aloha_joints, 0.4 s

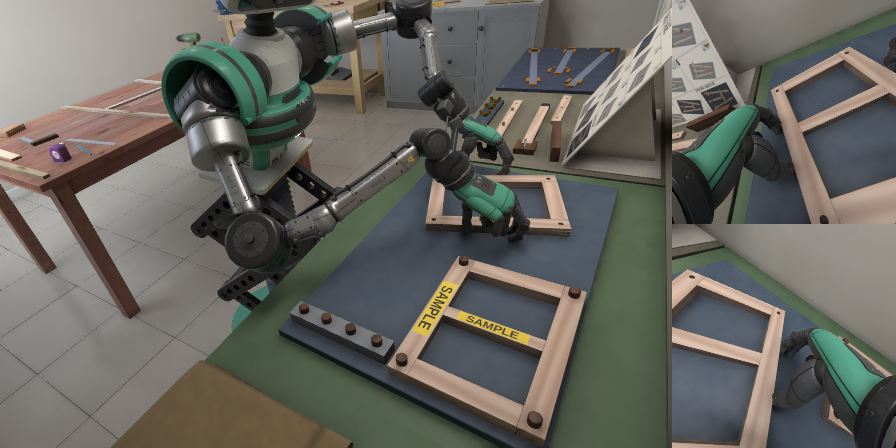R joints 46 37 -36 108 31 -80 49, 577 -151 32, 1 17 -98, 100 -9 0, 60, tips 10 8 124, 26 82 125, 6 84 125, -10 40 66, -21 39 59. L joints 109 38 -112 113 48 -63 104, 539 58 32, 4 -18 -98, -99 -17 -1, 56, tips 10 -16 124, 15 -92 124, 4 -84 125, -10 -41 63, -22 -40 57. Torso joints 190. Base. Camera 604 -827 519, -38 73 -56, 92 37 -13
[1.903, 0.669, -1.963, 1.971, 0.833, -1.097, 1.808, 0.59, 0.010, -0.016, 0.124, 0.015, -0.092, 0.124, 0.004, -0.084, 0.125, -0.010, -0.041, 0.063, -0.022, -0.040, 0.057, 0.802, 0.642, -0.620, 1.884, 0.544, -1.395, 0.853, 0.63, 0.010, 0.008, 0.124, 0.026, 0.082, 0.125, 0.006, 0.084, 0.125, -0.010, 0.040, 0.066, -0.021, 0.039, 0.059, 0.190, 0.000, 0.000, 0.000]

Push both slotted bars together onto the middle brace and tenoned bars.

[1.897, 0.663, -1.961, 1.975, 0.830, -1.065, 1.792, 0.61, 0.015, -0.010, 0.125, 0.021, -0.086, 0.125, 0.007, -0.084, 0.125, -0.010, -0.041, 0.064, -0.021, -0.039, 0.058, 0.796, 0.629, -0.627, 1.889, 0.541, -1.374, 0.869, 0.65, 0.038, 0.010, 0.123, 0.030, 0.088, 0.125, 0.006, 0.086, 0.125, -0.010, 0.040, 0.066, -0.021, 0.039, 0.059, 0.189, 0.000, 0.000, 0.000]
